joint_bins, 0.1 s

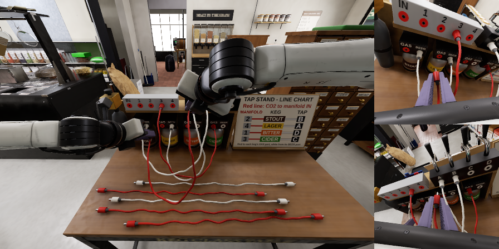R joints 118 26 -97 112 -114 72 -65, 548 -15 331, 75 19 -64, -16 -88 -45, 16. L joints 113 54 -115 127 -133 51 -73, 546 152 210, 73 -25 -63, 6 -90 42, 17. Torso joints 348. Base. Head 0 35. Camera 158 0 534, 82 0 -57, 0 -100 0

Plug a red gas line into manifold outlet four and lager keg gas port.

121 122 128 117 125 116 120 0 124 122 128 116 131 118 120 0 128 128 128 128 128 128
